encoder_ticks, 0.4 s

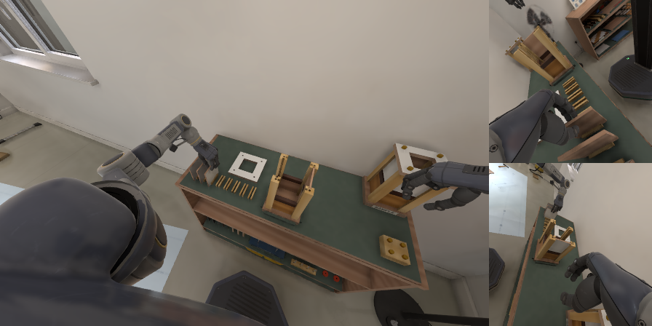R joints 75 102 -85 91 130 -69 -50, 458 -283 385, 0 -1 -100, 44 90 -1, 28, tips 14 25 125, 24 68 125, 6 69 125, -10 40 66, -21 39 59. L joints 56 66 -80 41 102 -89 -109, 495 395 131, 0 0 -100, -1 100 0, 13, tips 15 -33 125, 24 -60 126, 6 -61 125, -10 -41 66, -21 -39 60. Torso joints 675. Base. Camera 104 32 752, 59 27 -76, 41 -91 0
2897,3208,1077,3084,3522,1259,1473,28,14,25,125,24,68,125,6,69,125,-10,40,66,-21,39,59,2689,2801,1141,2514,3211,1033,813,13,15,-33,125,24,-60,126,6,-61,125,-10,-41,66,-21,-39,60,675,0,0,2048

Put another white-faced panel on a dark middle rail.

2897,3208,1077,3084,3522,1259,1474,28,14,26,125,24,68,125,7,69,125,-10,40,66,-21,39,60,2686,2793,1142,2504,3206,1039,803,1,15,-38,125,24,-53,125,6,-53,125,-10,-41,66,-22,-39,59,675,0,0,2048
